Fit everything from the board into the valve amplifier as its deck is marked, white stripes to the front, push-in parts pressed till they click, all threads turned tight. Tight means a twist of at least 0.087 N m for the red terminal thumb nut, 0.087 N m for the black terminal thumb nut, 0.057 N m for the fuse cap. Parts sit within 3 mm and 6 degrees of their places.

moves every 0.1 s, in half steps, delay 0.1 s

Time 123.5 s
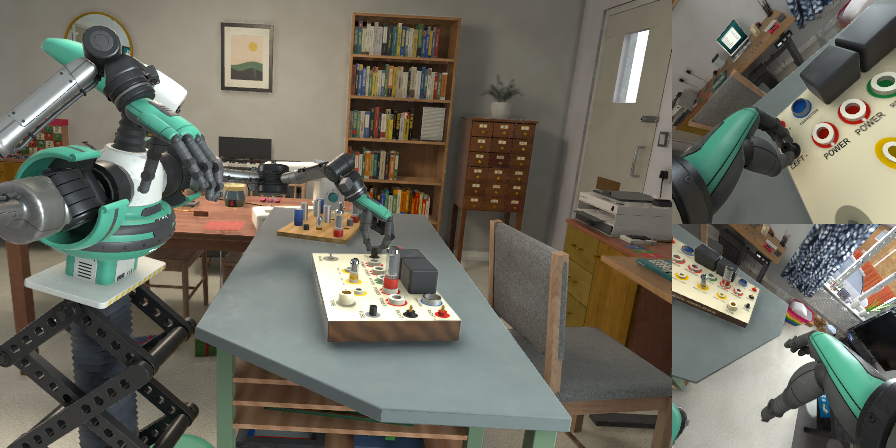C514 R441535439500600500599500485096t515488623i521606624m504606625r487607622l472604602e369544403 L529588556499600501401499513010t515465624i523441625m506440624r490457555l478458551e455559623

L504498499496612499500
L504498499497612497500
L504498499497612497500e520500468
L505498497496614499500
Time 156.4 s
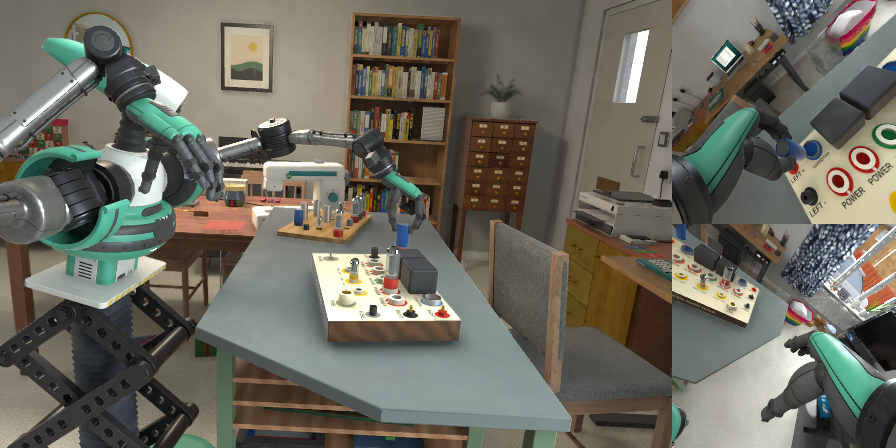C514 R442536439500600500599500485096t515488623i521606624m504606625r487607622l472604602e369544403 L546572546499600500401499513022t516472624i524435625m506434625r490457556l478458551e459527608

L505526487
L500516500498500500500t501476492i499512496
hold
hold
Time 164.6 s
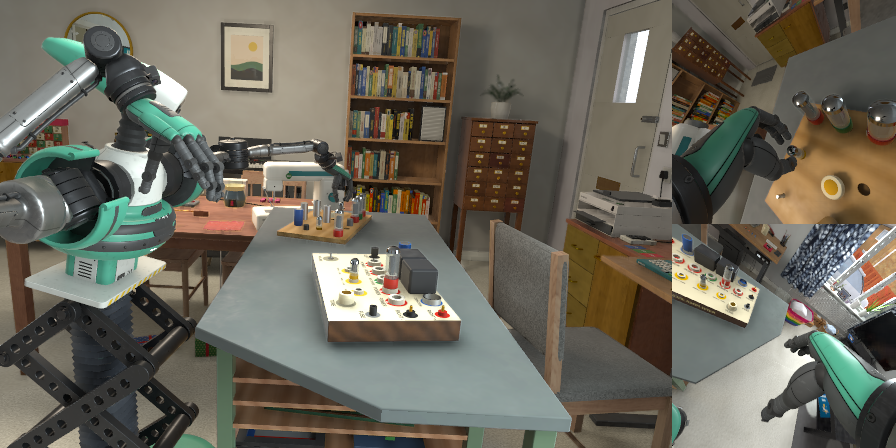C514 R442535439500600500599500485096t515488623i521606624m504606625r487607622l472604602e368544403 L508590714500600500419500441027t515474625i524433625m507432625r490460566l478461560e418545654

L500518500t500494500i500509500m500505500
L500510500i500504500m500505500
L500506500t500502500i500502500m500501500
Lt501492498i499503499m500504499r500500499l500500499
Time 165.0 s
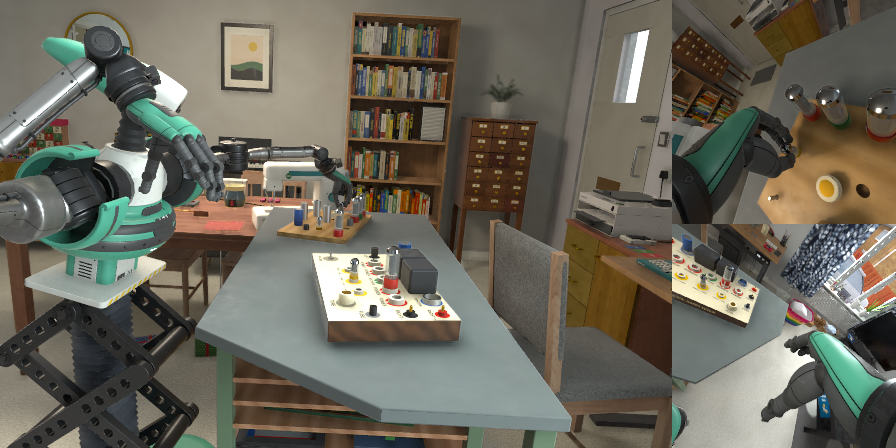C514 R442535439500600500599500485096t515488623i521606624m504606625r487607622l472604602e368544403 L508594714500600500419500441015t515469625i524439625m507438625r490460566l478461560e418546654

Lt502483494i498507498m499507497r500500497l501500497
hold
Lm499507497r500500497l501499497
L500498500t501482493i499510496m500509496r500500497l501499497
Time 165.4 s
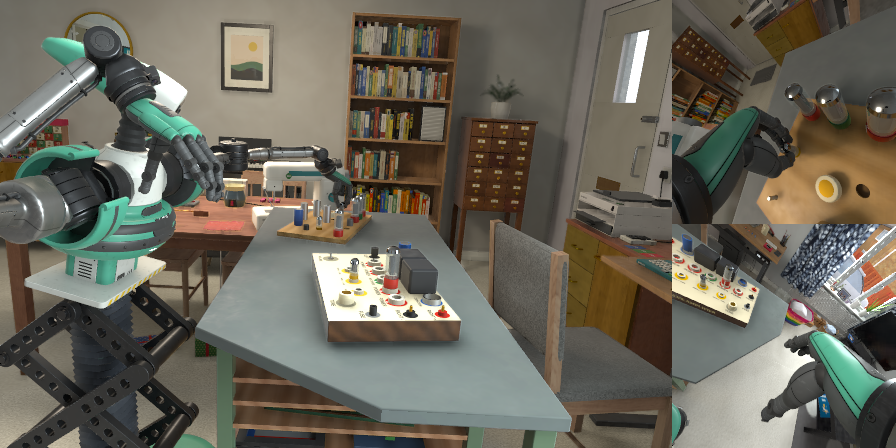C514 R442535439500600500599500485096t515488623i521606624m504606625r487607622l472604602e368544403 L508594714500600500419500441012t516467624i523439625m506440625r490460563l479461557e418546654

L500484500
L500464498t501481494i499511496m500510496r500500497l500500498
L500440490l500500498
L501424478500502500500r500499497l500500498
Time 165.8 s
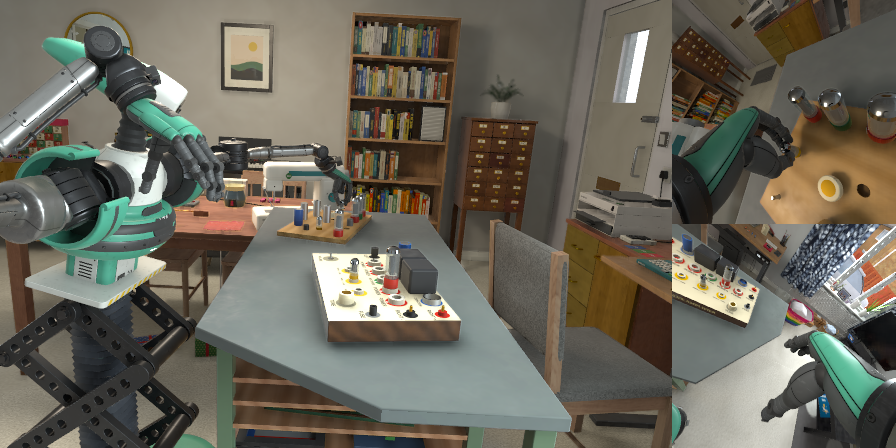C514 R442535439500600500599500485096t515488623i521606624m504606625r487607622l472604602e368544403 L508591714500600500419500441012t516467623i524440625m506440625r490460560l479460554e418546654

L500420457500506500500
L501424433500510500500t501483494i498509497m500509496r500499498l500499498
L502438412500512500500t501481493i498510497m500510496
L502454400500514502500t501478491i497511496m499511495r500499499
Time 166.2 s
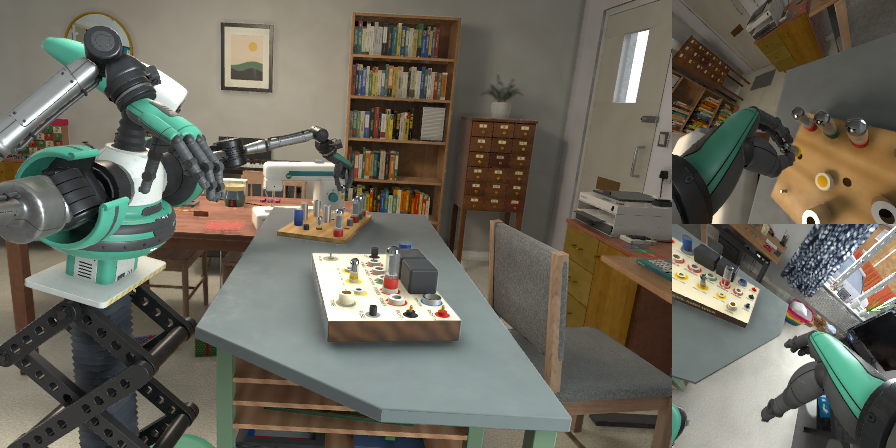C514 R442535439500600500599500485096t515488623i521606624m504606625r487607622l472604602e369544403 L509575705500600500417500444012t515467624i524440625m506440625r490459557l479460552e415545655

L502470392500514502500l500499499
L503482386498516502500t502479492r499499499
L504492384498516502500r499499499
L504498384498516500500
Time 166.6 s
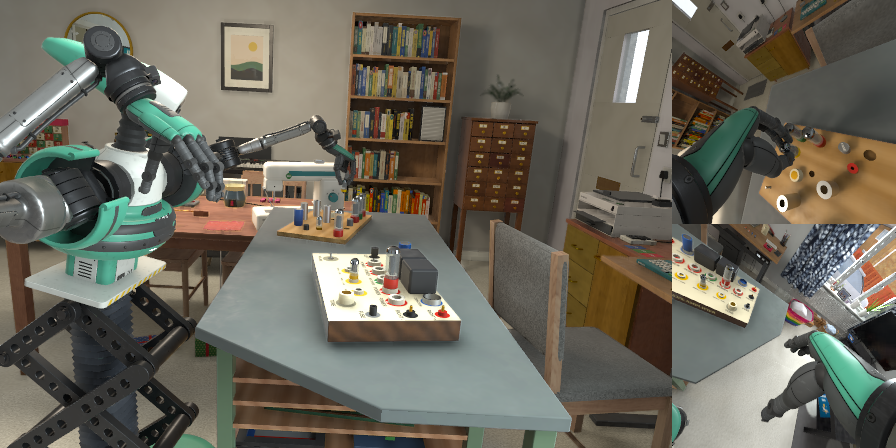C514 R442535439500600500599500485096t515488623i521606624m504606625r487607622l472604602e369544403 L510567683500600501412500453011t515466624i523440625m506440625r490458556l478458551e410547657

L503500386498516500500
L504500384498516502500
L504500384500516502500
L504500384500516502500
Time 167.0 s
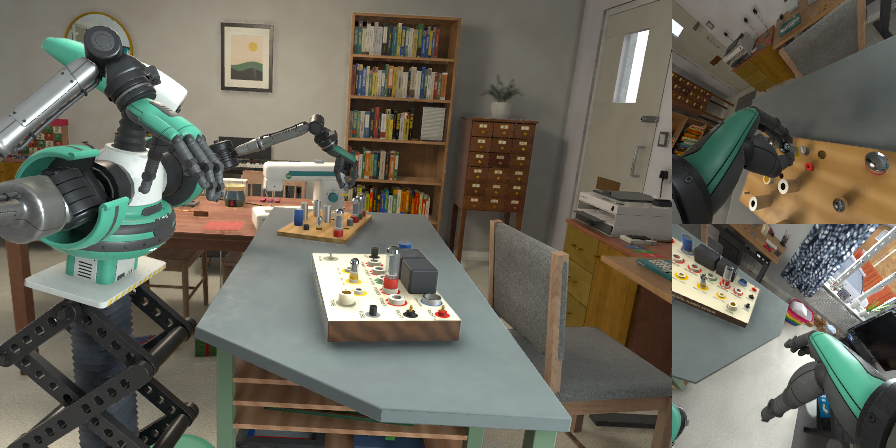C514 R442535439500600500599500485096t515488623i521606624m504606625r487607622l472604602e369544403 L511567659501600500407501463011t515466624i523440625m506440625r490458556l478458551e408548657

L503498386498516502500
L503498386498516502500
L503498386498516500500e529480490
Re498496502 L505498386500516500500e531472489
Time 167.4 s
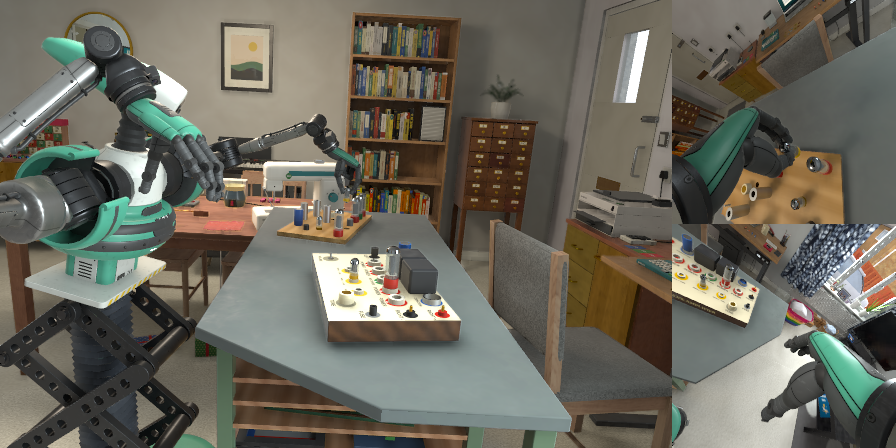C514 R442535439500600500599500485096t515488623i521606624m504606625r487607622l472604602e369544403 L512566634500600500403500474011t515466624i523440625m506440625r490458556l478458551e412546656

L503498388500516500500e537470484
L503498388498516500500e537468480
L503498386498516502500
L505496388500516500500
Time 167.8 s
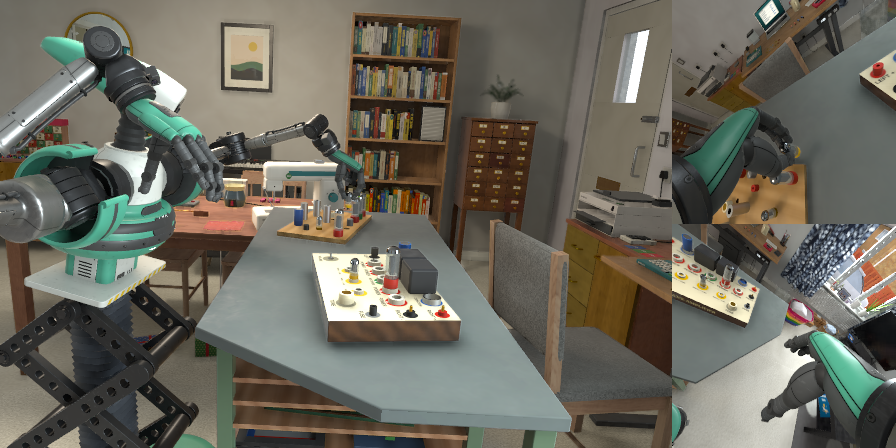C514 R442536439500600500599500485096t515488623i521606624m504606625r487607622l472604602e368544403 L513566609500600500401500486011t515466624i523440625m506440625r490458556l478458551e420539653

L503498386500516500500
L503498386498516500500
L503498386498516500500t501479492r500499500e549462458
L503496388500516500500
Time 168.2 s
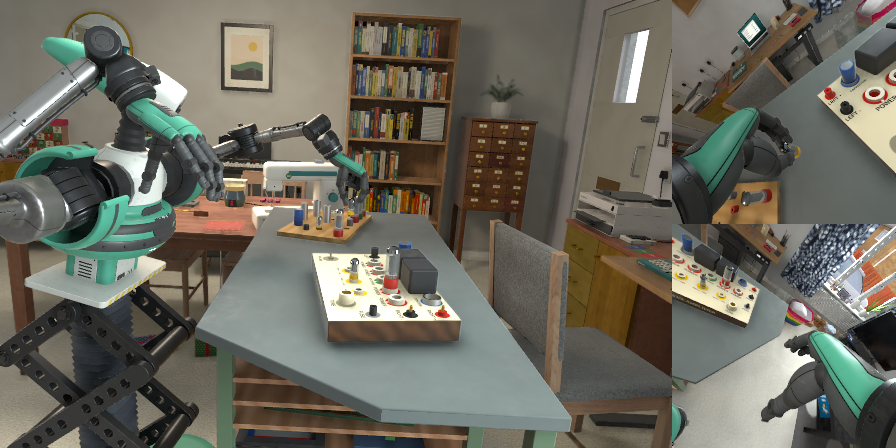C514 R442535439500600500599500485096t515488623i521606624m504606625r487607622l472604602e368544403 L514566585500600500400500498011t515466624i523440625m506440625r490458556l478458551e431532645

L503494388500514500500
L503498388498514502500
L505498388498516500500e547474437
L503498388498516500500e545474430
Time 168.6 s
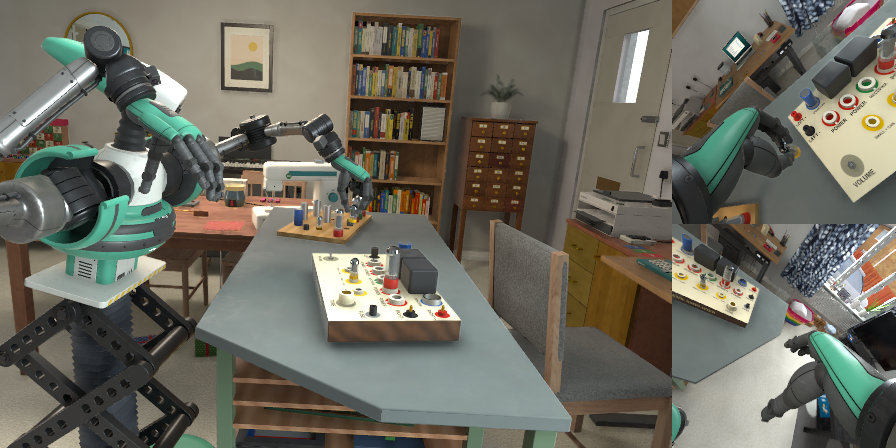C514 R442535439500600500599500485096t515488623i521606624m504606625r487607622l472604602e368544403 L515565561499600500400499509011t515466624i523440625m506440625r490457556l478458551e443525633

L503496386498516500500t501482493i499510496m500510495e544480426
L503498386500516500500t500484494i499509497m500509496e540484423
L503498388500516498500t500485495m500508497e537488418
L503500388498516498500t501482494m500509496e534494415
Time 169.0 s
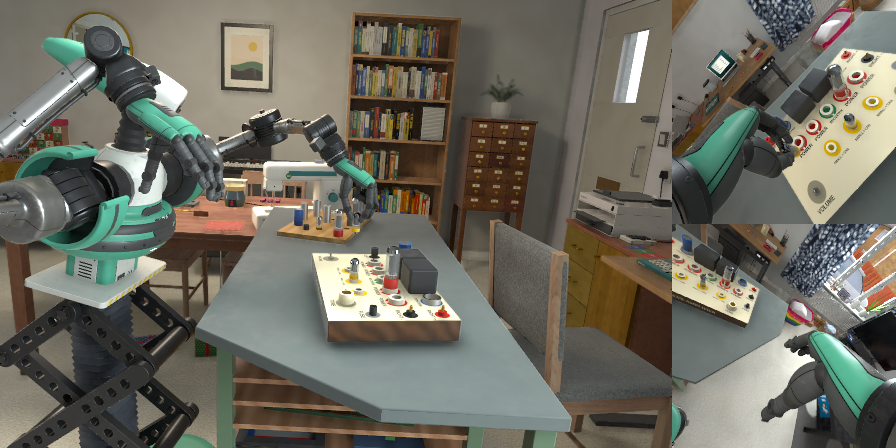C514 R442535439500600500599500485096t515488623i521606624m504606625r487607622l472604602e369544403 L516564536499600500402499521011t515467624i524441625m506440625r490457556l478458551e452520617

L503504388498516500500t501480492i498510496m500510495e530500413
L503508388498514500500t502478492i498511496m500511495e525502409
L502522392498514500500e521508408
L503530398498514498500
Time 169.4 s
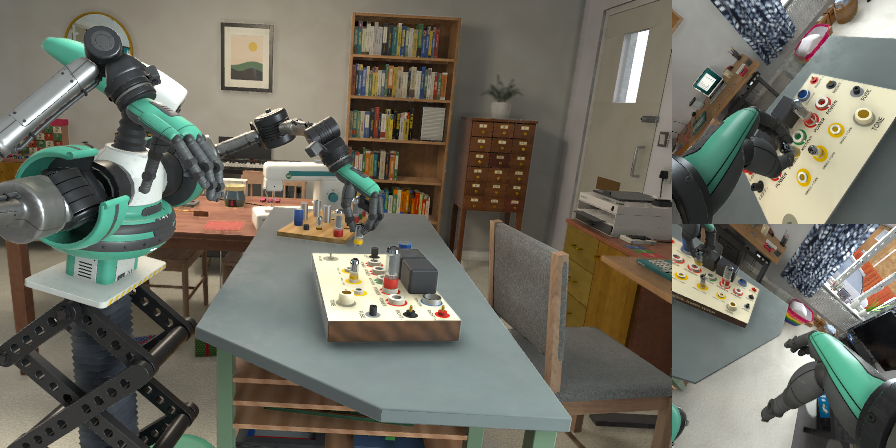C514 R442535439500600500599500485096t515488623i521606624m504606625r487607622l472604602e369544403 L517566512499600500405499532011t514467624i524441625m506440625r490457556l478458551e459520598

L503544423498510498500
L504552448498508500500
L502546474
L500536492t502482494i498509497m499509496
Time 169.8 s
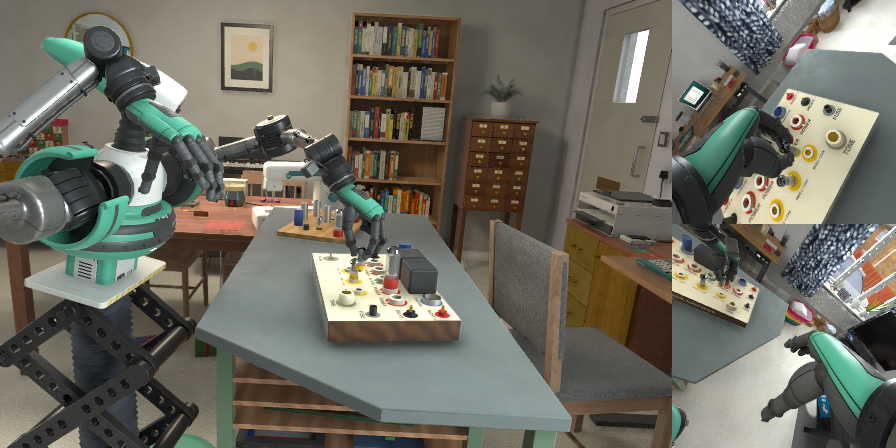C514 R442536439500600500599500485096t515488623i521606624m504606625r487607622l472604602e369544403 L517574494500600500408500540011t514467624i524441625m506440625r490457556l478458551e462524583

L500520500t502484495i498508498m499508497
L500506502t501485495i498507498
hold
Li499508497
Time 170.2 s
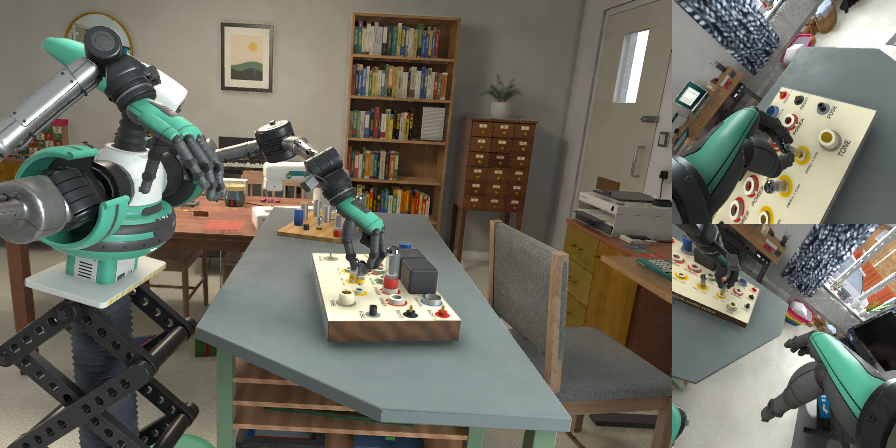C514 R442535439500600500599500485096t515488623i521606624m504606625r487607622l472604602e369544403 L517579493500600500408500540012t514467624i523440625m506440625r490457556l478458551e462527582

L500498502500500498500
L498502502499500496500
L496506501497500493500
L496510501
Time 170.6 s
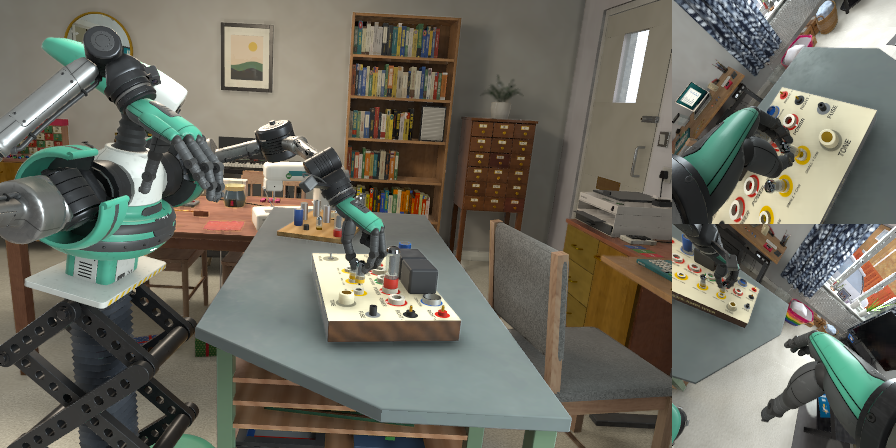C514 R442535439500600500599500485096t515488623i521606624m504606625r487607622l472604602e369544403 L517580493501600499408501540012t514467624i524440625m506440625r490457556l478458551e462527583

L498510502498500498500
L500512500
L500512500e500500498
L500512500e498496498
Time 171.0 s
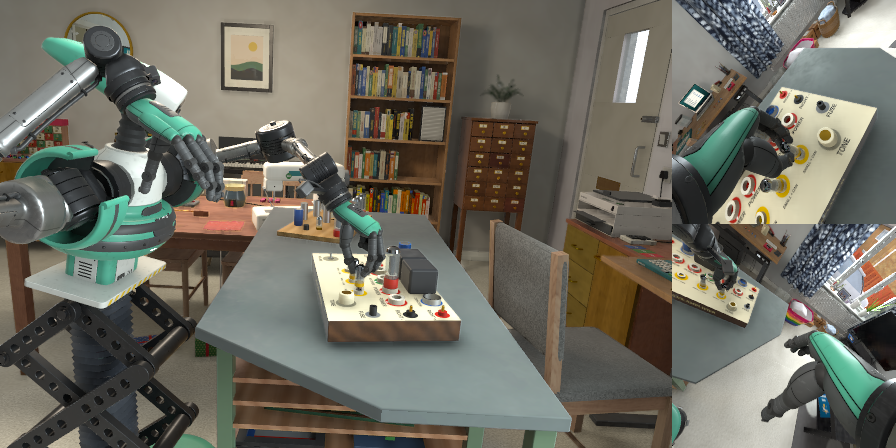C514 R442535439500600500599500485096t515488623i521606624m504606625r487607622l472604602e369544403 L517582493504600498408504540012t514467624i524440625m506440625r490457556l478458551e463527584

L498514502t502483494i498509497m500509496e500500498
L498516502t502481493i498510496m500510495
L500520502t503479492i498511496m500511495
L500524502
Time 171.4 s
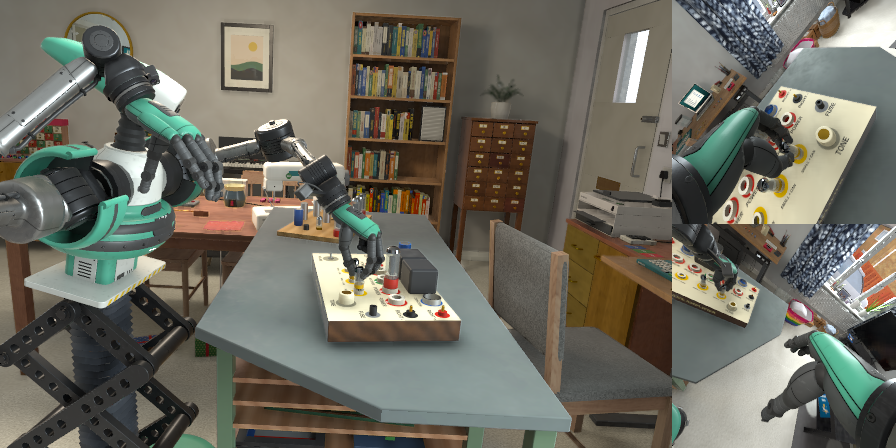C514 R441535439500600500599500485096t515488623i521606624m504606625r487607622l472604602e368544403 L516583493504600498408505540011t514467624i523441625m506440625r490457556l478458551e462527584

L500526502t503478492m500510496
L500528502
L498524502
L502500500
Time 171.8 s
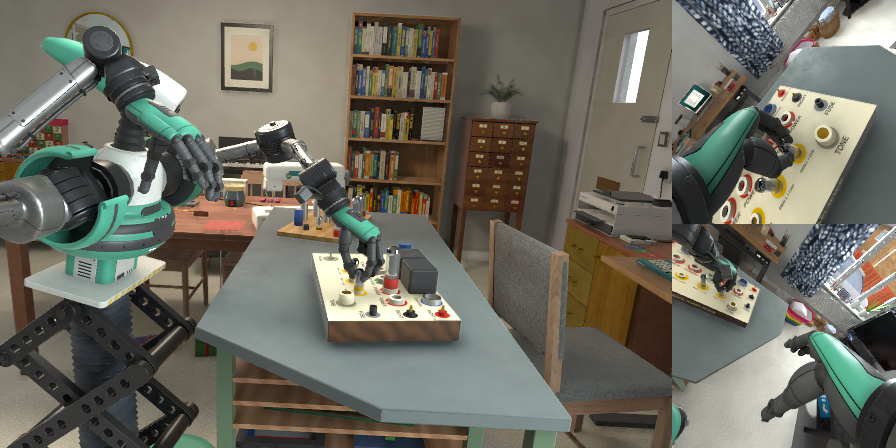C514 R441535439500600500599500485096t515488623i521606624m504606625r487607622l472604602e368544403 L517584493505600497409505540011t515466623i524441625m506440625r490457556l478458551e463527584

L502500500502500502500
hold
hold
hold
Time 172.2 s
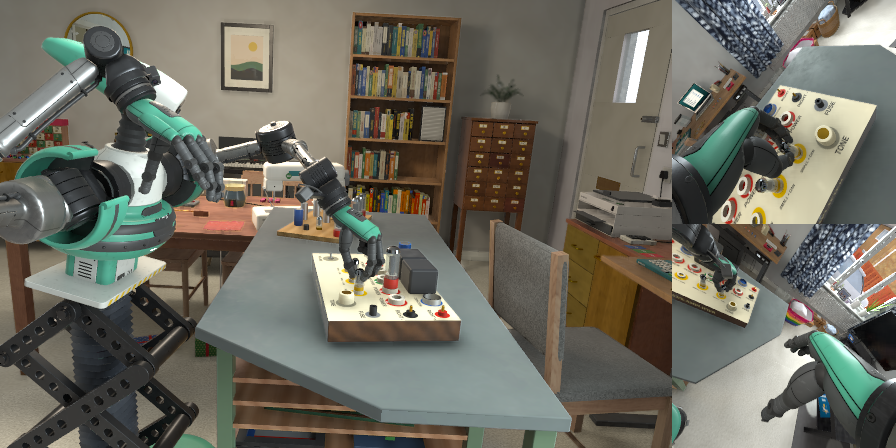C514 R442536439500600500599500485096t515488623i521606624m504606625r487607622l472604602e369544403 L517584493504600498408504540011t515467624i524441625m506440625r490457556l478458551e463527584

hold
L500500500t502486495i499507498m500507497
L500498500t500497499i500502499m500502499
L500496500t500501500i500499500m500499500
R500500500 L500494500t500501500i500499500m500499500
L500480500t500501500i499498500m500498500
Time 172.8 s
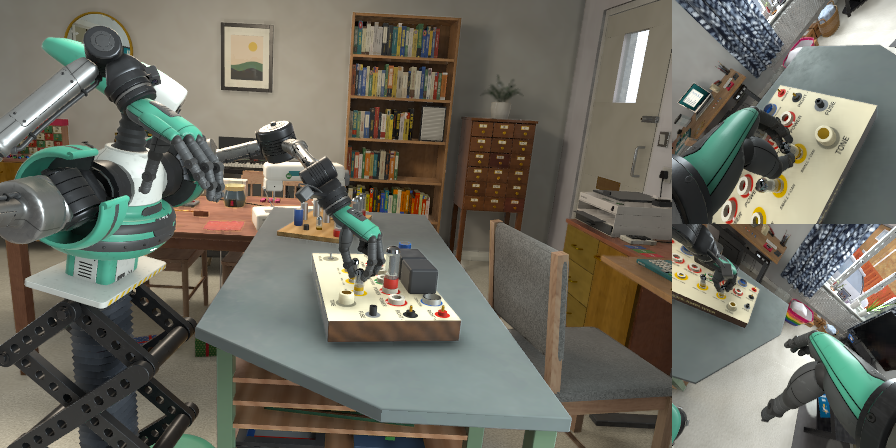C514 R442535439500600500599500485096t515488623i521606624m504606625r487607622l472604602e369544403 L517584493504600498408504540015t515469624i524439625m506439625r490457556l478458551e463527584

L500464502500500500500t500502500i500498500m500498500
L498454508t500503500i500497500m500497500
L496456519i500497500m500497500r500501502l500501501
L493462541t500507500i500493500m500493500r500500504l501502505e491478539
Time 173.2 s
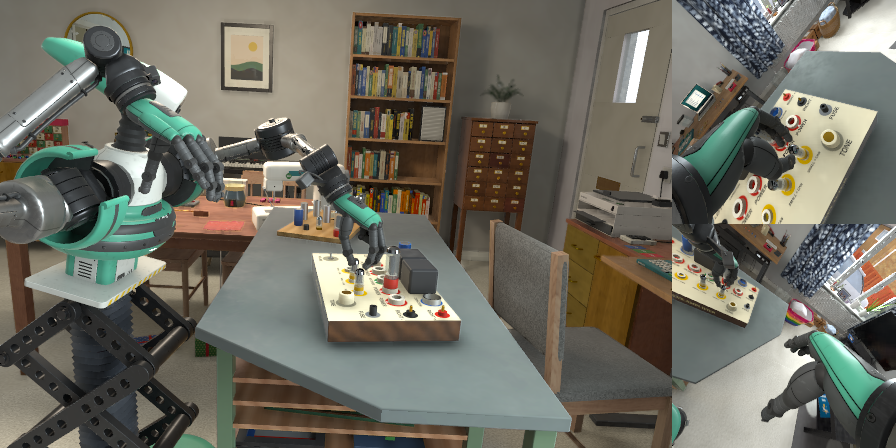C514 R442536439500600500599500485096t515488623i521606624m504606625r487607622l472604602e368544403 L516576494504600498408504540020t515471624i524436625m506436625r490457556l478458551e462525585

L491470568500498500500r500501505l500501504e488478563
L487478591i500495500r500503505l501502504e485488585
L486484606502498502500r500503504l500501504e478494596
L485492611502496502500r500502503l501501504e471500600
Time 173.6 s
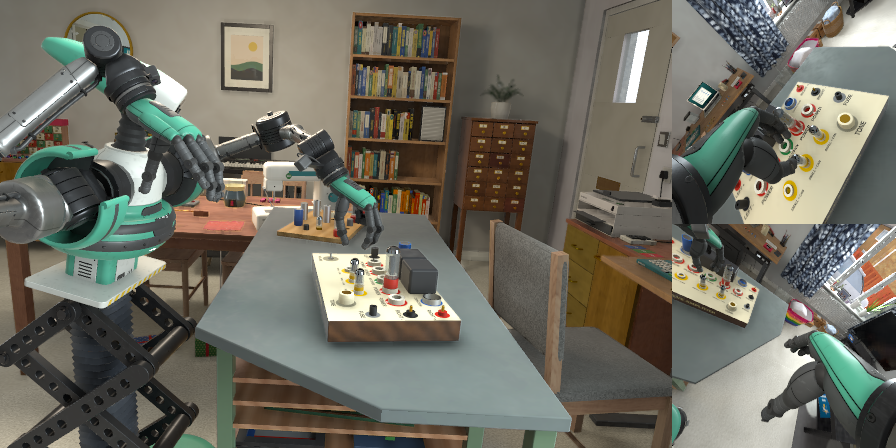C514 R442536439500600500599500485096t515488623i521606624m504606625r487607622l472604602e368544403 L514570510504600498408504539032t515477624i524430625m506430625r490460562l478461556e459521598

L485496611r500500502e465506601
L483500611r500500502e460512595
L483502611502498502500
L485504611502496502500r500499501l500500501
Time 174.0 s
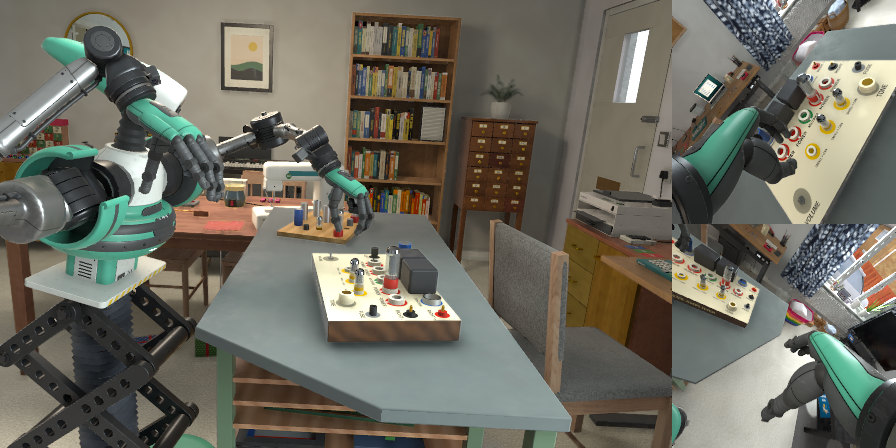C514 R442536439500600500599500485096t515488623i521606624m504606625r487607622l472604602e368544403 L510570533503600498407504537033t515477624i524429625m506429625r490460565l479461559e452522619

L487500612
L485502611502498502500e437528580
L483502611502498502500e435532571
L483502609502496500500e432536564
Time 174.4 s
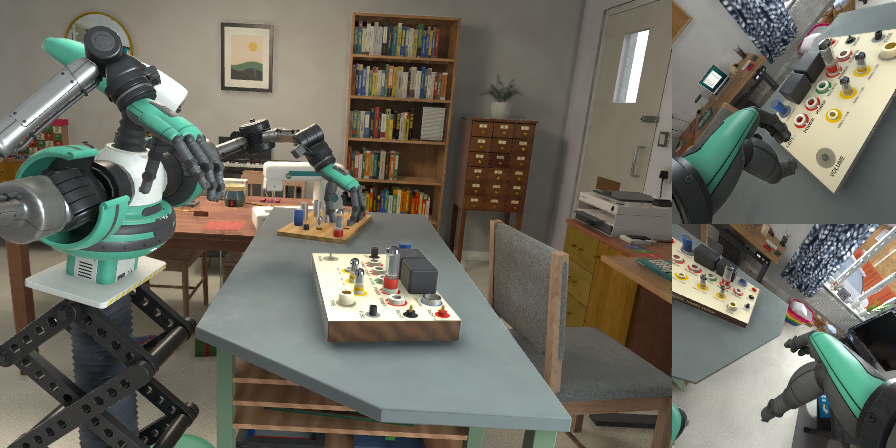C514 R442535439500600500599500485096t515488623i521606624m504606625r487607622l472604602e369544403 L507570557503600498406503535033t515477624i524429625m506429625r490460566l479461560e440529637

L485502609e429540558
L485502609502498502500
L483502609502498502500
L483500609
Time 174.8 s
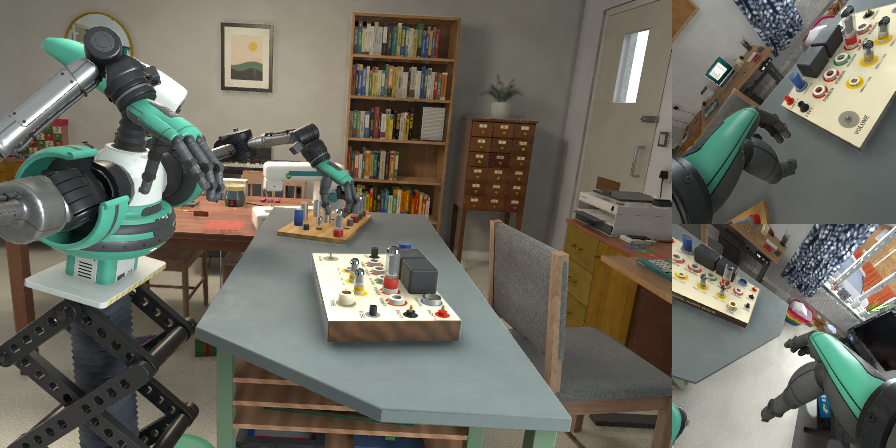C514 R442536439500600500599500485096t515488623i521606624m504606625r487607622l472604602e369544403 L504571581502600499406502533033t515477624i524429625m506429625r490460566l479461560e425537650

L485500611500496500500
L485502611
L485502609502498502500
L485502609502498502500
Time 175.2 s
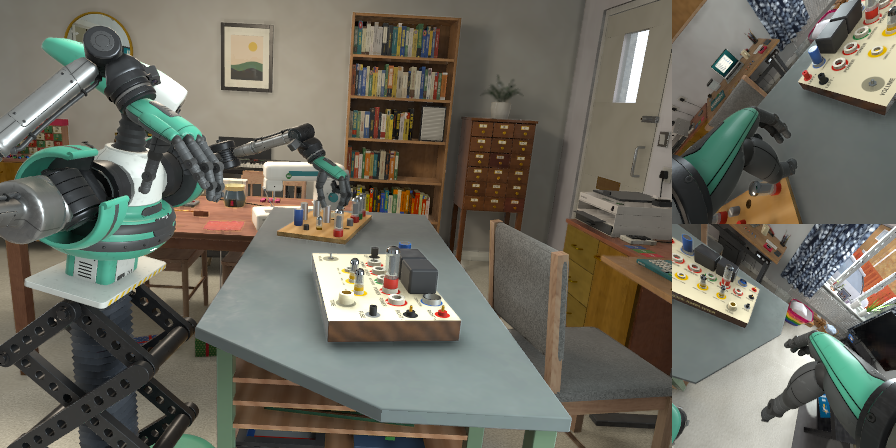C514 R442535439500600500599500485096t515488623i521606624m504606625r487607622l472604602e369544403 L500571605502600499405503531033t515477624i524429625m506429625r490460566l479461560e410548657

L485500609
L483500609502496500500e461532501
L483502609
L485500609500498500500
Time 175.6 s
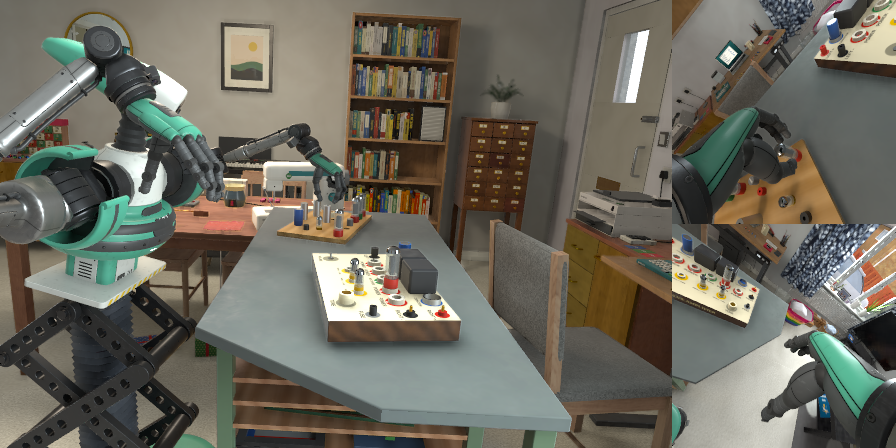C514 R442535439500600500599500485096t515488623i521606624m504606625r487607622l472604602e369544403 L496572628501600499404502529033t515477624i524429625m506429625r490460566l479461560e399554658

L485502609500498502500
L485502609502496502500
L485500609502496500500e494510499
L483500611
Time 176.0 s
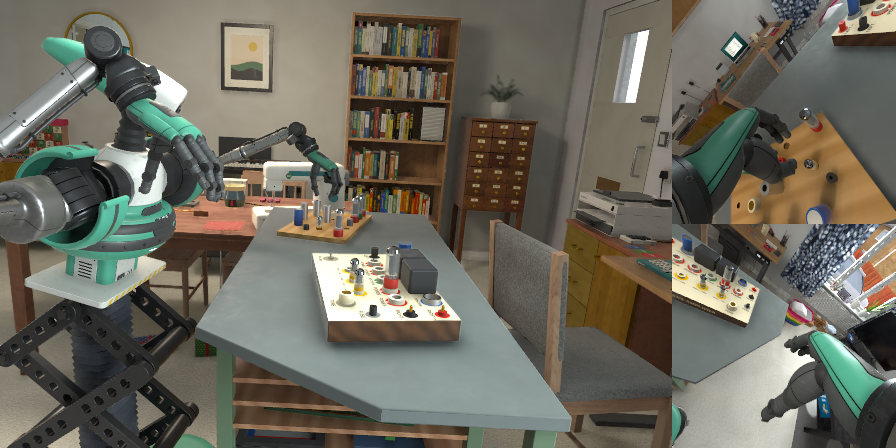C514 R442536439500600500599500485096t515488623i521606624m504606625r487607622l472604602e368544403 L493572652500600499404501527033t515477624i524429625m506429625r490460566l479461560e394557658

L485502609500498500500
L485506609502496500500
L485506609
L484510605502498500500
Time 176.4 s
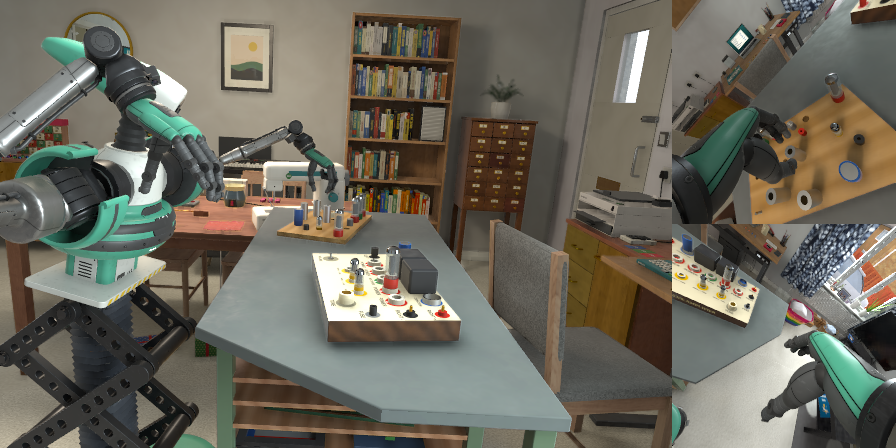C514 R442536439500600500599500485096t515488623i521606624m504606625r487607622l472604602e368544403 L489573676500600499403501525033t515477624i524429625m506429625r490460566l479461560e395557658

L486518599502498500500
L489526584502496500500
L494530564
L495532538
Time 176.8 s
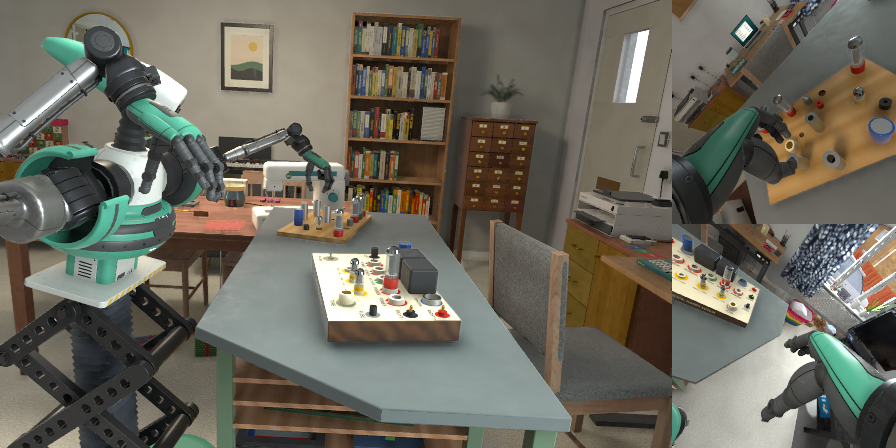C514 R442536439500600500599500485096t515488623i521606624m504606625r487607622l472604602e368544403 L486578696500600499403500524033t515477624i524429625m506429625r490460566l479461560e399554658

L499528514
L500516502e497512497
L500506500
hold
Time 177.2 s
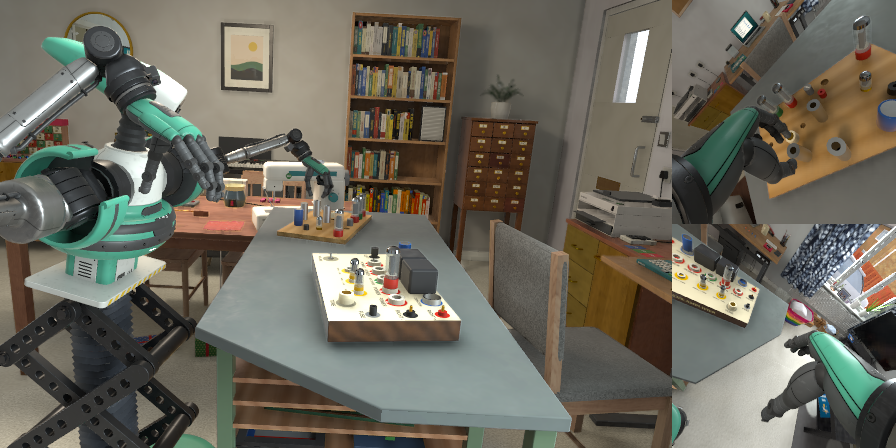C514 R442536439500600500599500485096t515488623i521606624m504606625r487607622l472604602e368544403 L486583699500600500403500523033t515477624i524429625m506429625r490460566l479461560e400554658

hold
L500506498
L502516498
L502526498
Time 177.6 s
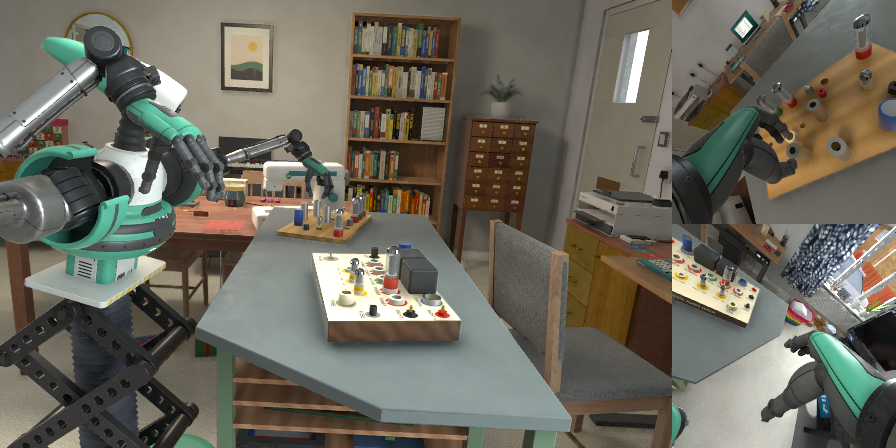C514 R442536439500600500599500485096t515488623i521606624m504606625r487607622l472604602e368544403 L486584699500600500403500523033t515477624i524429625m506429625r490460566l479461560e400554658

L500532500t500498501i500503500m500503500
L500528500t500493501i500505500m500505500
L500518500t500490500i500505500m500505500
L500508500t500494500i500505500m500505500
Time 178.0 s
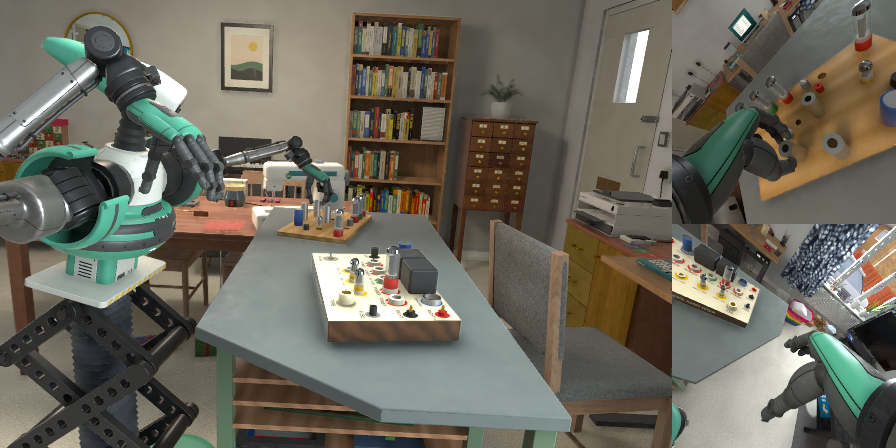C514 R442536439500600500599500485096t515488623i521606624m504606625r487607622l472604602e368544403 L486590699500600500403500524026t515474625i524433625m506433625r490460566l479461560e399556658

L498504500t500500499i500505500m500505500
L498504500t501492498i499504499m500504499r500500499l500500499
Lt502481494i499507498m500507497r500500497l501500497
Lt503472490i498510496m499509495
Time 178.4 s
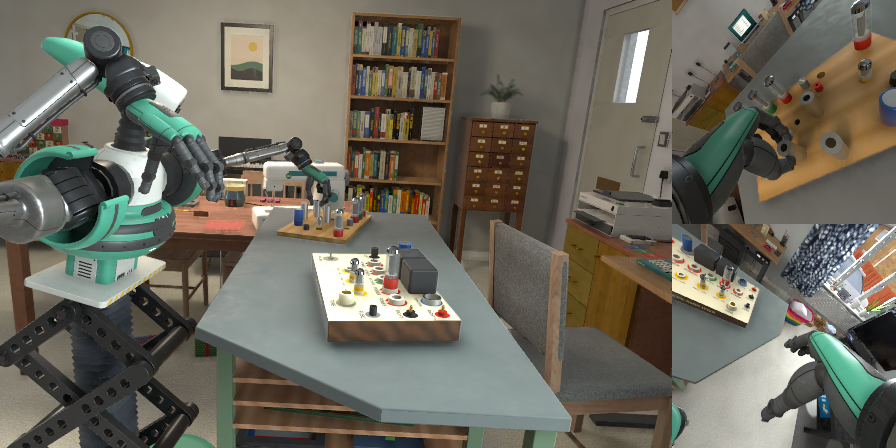C514 R442536439500600500599500485096t515488623i521606624m504606625r487607622l472604602e368544403 L486590698500600500403500524021t515472624i524436625m506436625r490460565l478461559e398556658

Lm499510495r500500497l501499497
L500500502t503475491i498512496m500512495r500500497l501499497
L500484500
L501466496r500500497l500500498
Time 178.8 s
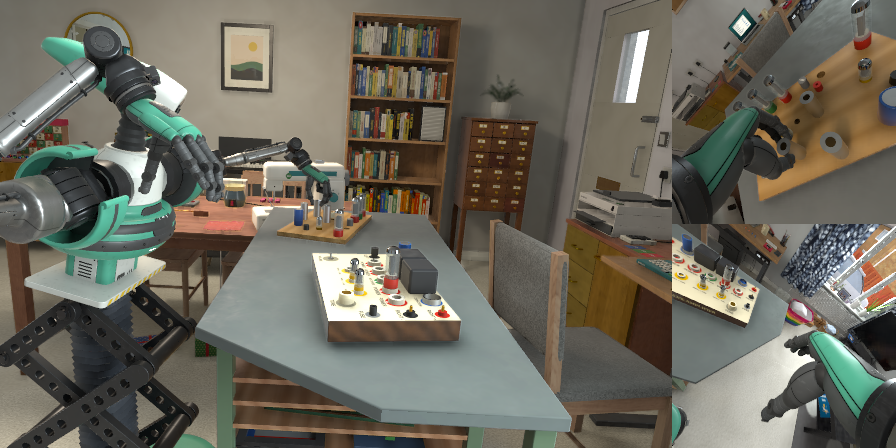C514 R442536439500600500599500485096t515488623i521606624m504606625r487607622l472604602e368544403 L486590699500600500403500523019t515469624i524435625m506436625r490460561l479460555e398556658

L504444484500502500500
L505430468500504500500r500499497l500500498
L509428443500508500500
L512434419500512500500
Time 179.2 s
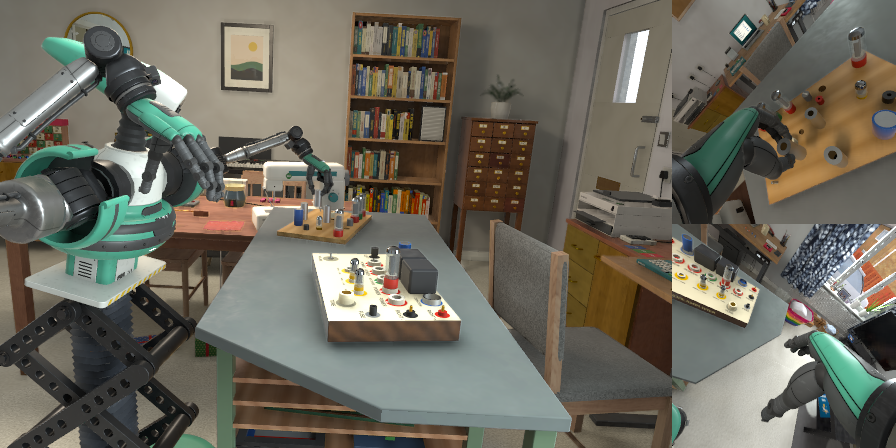C514 R442535439500600500599500485096t515488623i521606624m504606625r487607622l472604602e368544403 L487578694500600500403500525019t515469624i524435625m507436625r490459558l479460553e399554658

L514448403500514500500r500499498l500499499
L514464394500514500500e498508500
L515476391500514502500e500506500
L515484389498514502500m499512495r499499499l500499499e500500500
